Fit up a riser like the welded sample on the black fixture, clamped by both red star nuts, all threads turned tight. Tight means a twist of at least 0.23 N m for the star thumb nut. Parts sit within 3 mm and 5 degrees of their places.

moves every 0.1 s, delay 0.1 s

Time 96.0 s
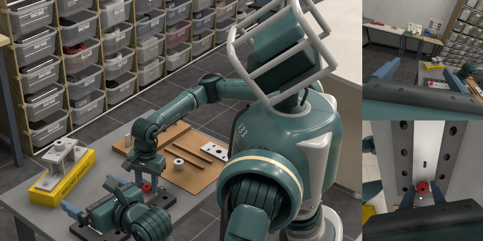C532 R473772580499600499404499528038e524715636 L450692483432518571572497570110e514752434

R500500501500448500500
R500500500500448500500
R500500500500447500500
R500500500500447500500
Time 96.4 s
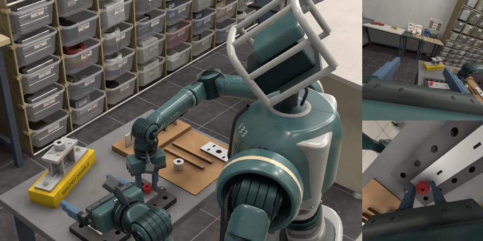C532 R473772580499600499413499451038e523712637 L450692483432518571572497570110e514752434

R500500500500448500500
R499500500500448500500
R500500500500448500500
R500499500500451500500
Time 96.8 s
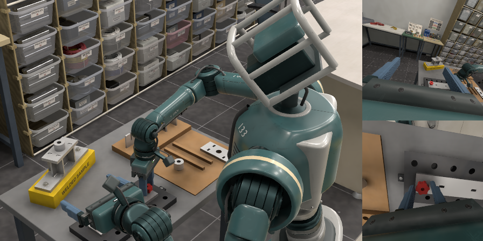C532 R472773580499600499475499403038e522709637 L450692483432518571572497570110e514752434

R500500500500470500500
R500500500500490500500
R500500500
hold
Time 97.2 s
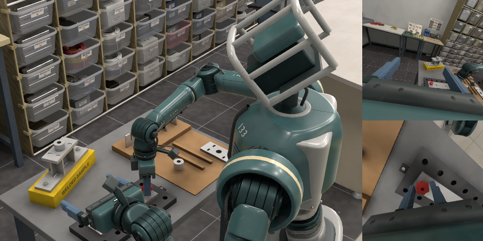C532 R473772580499600499512499401038e522707637 L450692483432518571572497570110e514752434

R500500500500500500461
hold
hold
hold
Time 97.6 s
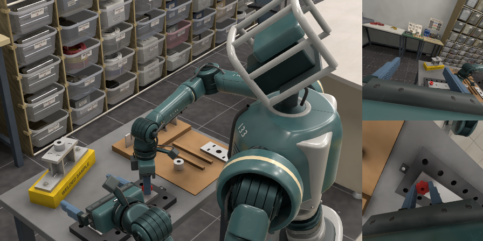C532 R473772580499600499512499401028e522707637 L450692483432518571572497570110e514752434

R500500500500504500500
R500500500500523500500
R500500500500542500500
R500500500500550500500
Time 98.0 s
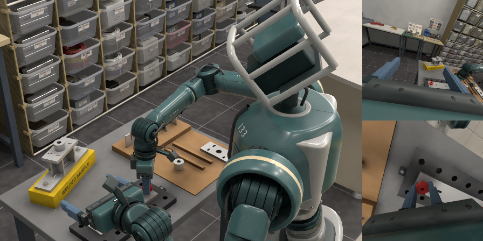C532 R473772580499600499488499401028e522708637 L450692483432518571572497570110e514752434

R500500500500552500500
R500500500500553500500
R500500500500553500500
R500500500500552500500
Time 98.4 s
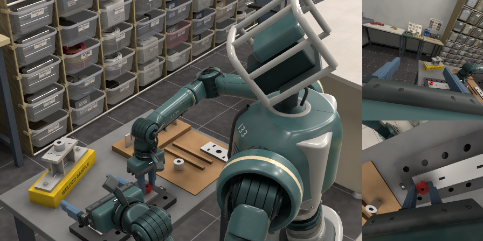C532 R473772580499600499421498439028e523711637 L450692483432518571572497570110e514752434

R500500500500552500500
R500500500500552500500
R500500500499552500500
R500500500499553500500
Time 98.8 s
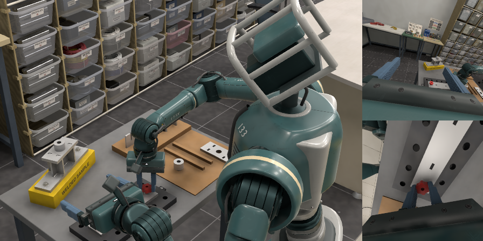C532 R472772580499600500401499515028e524714636 L450692483432518571572497570110e514752434

R500500500500553500500
R500500499500552500500
R500500499499552500500
R500500499499552500500
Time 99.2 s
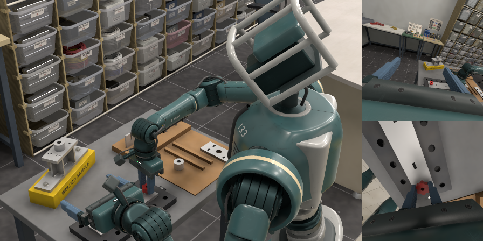C532 R472772581499600500442500582028e525718635 L450692483432518571572497569110e514752434

R500500499499552500500
R500500499499552500500
R500500499499552500500
R500500499499552500500
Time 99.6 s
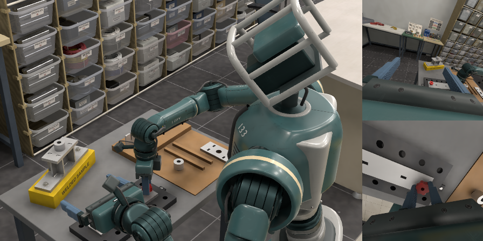C532 R472773581499600500518501598028e526722634 L450692483432518571572497570110e514752434

R500500499499553500500
R500500499499553500500
R500500499499552500500
R500500498499552500500
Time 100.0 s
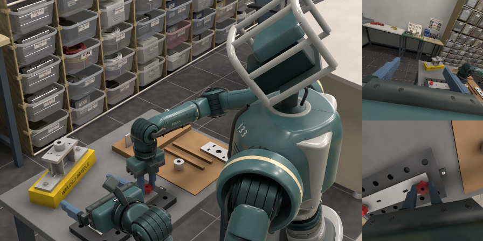C532 R472773581499600500583501555028e527726632 L450692483432518571572497570110e514752434

R500500499500550500500
R500500500500532500500
R500500500500512500500
hold
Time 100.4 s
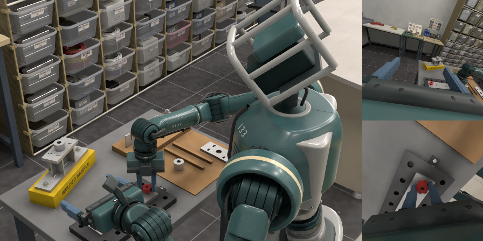C532 R472773580499600499600501503028e528730630 L450692482432518571572497570110e514752434

hold
R500501501500501500514
hold
hold
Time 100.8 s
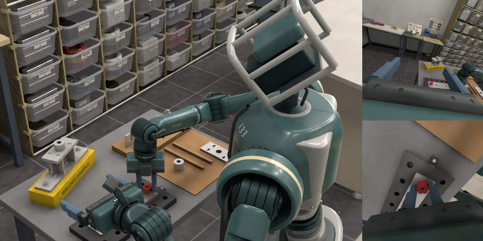C532 R472773580499600499600501502035e528731630 L450692482432518571572497570110e514752434

hold
hold
hold
R500492500
R500485501500498501500
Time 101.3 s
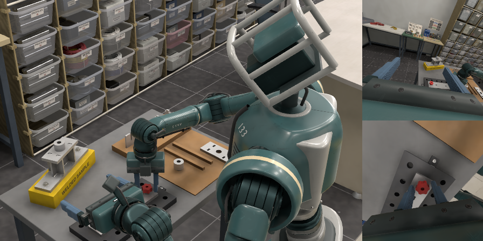C532 R473773580499600499600501501042e528731630 L450692483432518571572497570110e514752434

R498483510496489502500
R497484520492479504500
R496486529491472506500
R496489534490468508500
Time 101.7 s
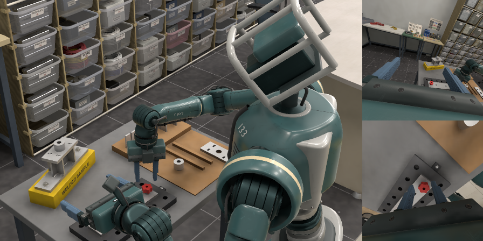C532 R472765587495599491597507523042e531727635 L450692483432518571572497569110e514752434

R496490536490466511500
R496491537492466513500
R495492537493467515500
R495493537494468517500
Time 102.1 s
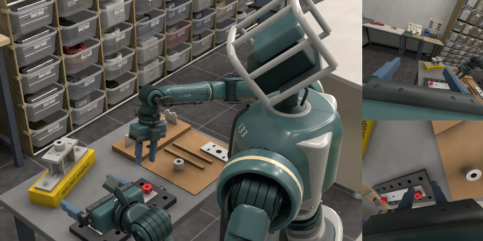C532 R470761603487596474571528565042e543722646 L450692483432518571572497569110e514752434

R495493538495469519500
R495493538496469520500
R495494538498470522500
R495495539499471524500
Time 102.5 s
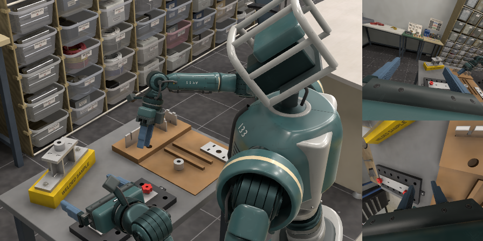C532 R467757620476588458522547585042e554719652 L450692483432518571572497569110e514752434

R495496539501472525500
R495496538502474526500
R495497539503475527500
R495498539505476528500
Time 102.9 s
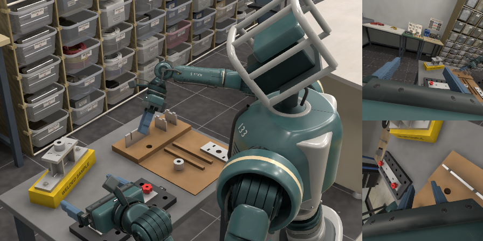C532 R465755637463576447468543584042e559719653 L450692483432518571572497569110e514752434

R495501538507478529500
R495504537508480529500
R496508529507484525500
R497510519506489520500
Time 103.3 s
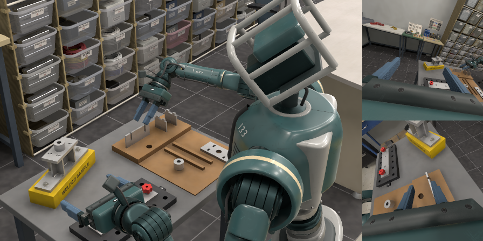C532 R463756654451563440430513571042e557721652 L450692483432518571572497570110e514752434

R498508509505494511500
hold
hold
R500500500500500500500
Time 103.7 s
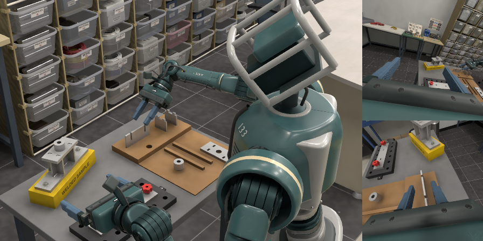C532 R462758657447559439424499565042e555723651 L450692483432518571572497570110e514752434

hold
hold
R497504496497500498480
R493508493494500496500
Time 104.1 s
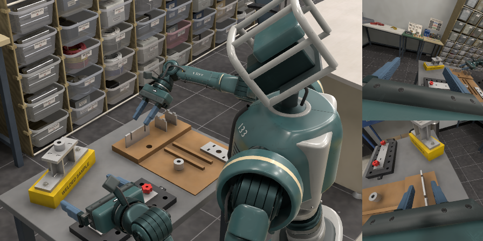C532 R462758657447559439424500566042e555723651 L450692483432518571572497570110e514752434

R493510493494500496500
R495511494495500497500
R497511494
R498511496
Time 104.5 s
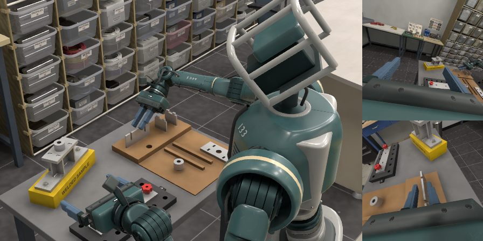C532 R459763654450556434424509565022e549724648 L450692483432518571572497570110e514752434

R498510496
R499509497
R500506499
hold
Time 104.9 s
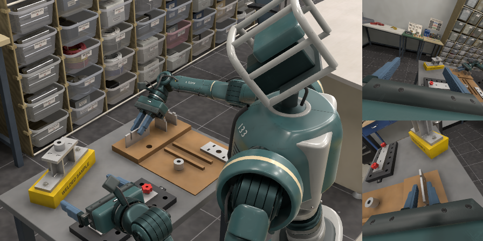C532 R459767653450556434425509565022e547726646 L450692483432518571572497570110e514752434

hold
hold
R500500500500500499478
R500500500
R500500499500500500500
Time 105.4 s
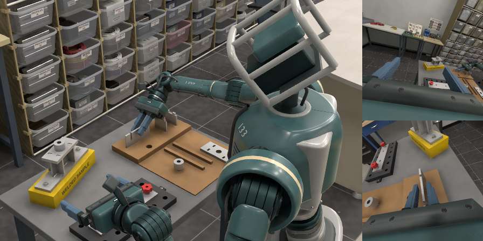C532 R459767653450556434425510565015e547726646 L450692483432518571572497570110e514752434

hold
hold
hold
hold
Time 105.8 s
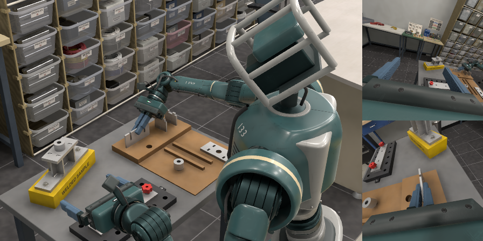C532 R458767653449556435425508566005e547726646 L449692483432518571572497570110e514752434

hold
R502492497
R502485497
R502480497
R502479494
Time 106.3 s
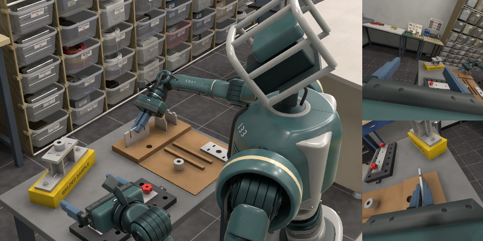C532 R458765653449557435425508566005e548725647 L449692483432518571572497570110e514752434

R500478484499500500500
R499479472
R498481461501500501500
R498483454
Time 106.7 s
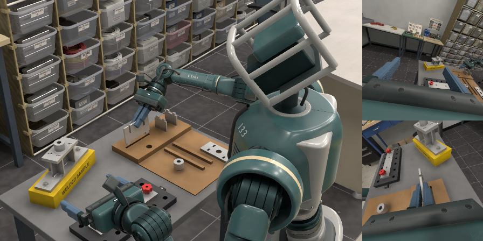C532 R458756646450556434425509565005e554725649 L450692483432518571572497569110e514752434

R498487450501500501500
R498489449501500501500
R498491450501500501500
R498492450501499501500
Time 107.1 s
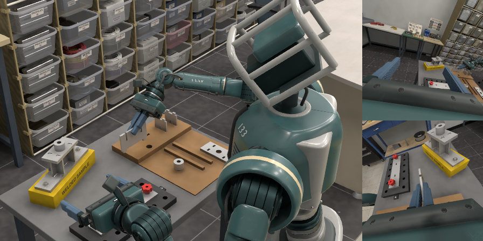C532 R458750624449557436425507566005e560726651 L450692483432518571572497569110e514752434

R498494449501499501500
R497495449501500501500
R498497449501500501500
R498499448501500501500
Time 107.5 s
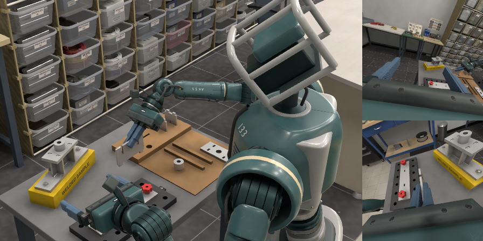C532 R457747602449558437425505566005e558728649 L450692483432518571572497570110e514752434

R498501449501500501500
R498503449501500501500
R498507451501500501500e481516482
R499512454502499501500
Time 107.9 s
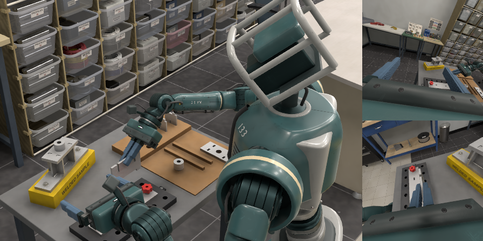C532 R456748579448559438425502566005e551732644 L450692483432518571572497570110e514752434

R499516464
R499517475501500501500
R500517486
R501514493
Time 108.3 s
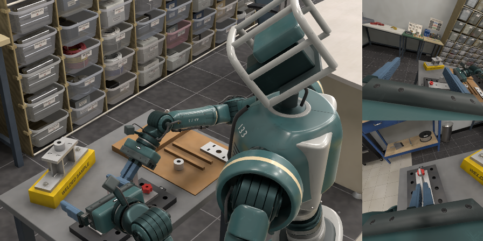C532 R455754562447559439424500565005e545738637 L450692483432518571572497570110e514752434

R501508498
hold
R500500500
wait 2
R500504501
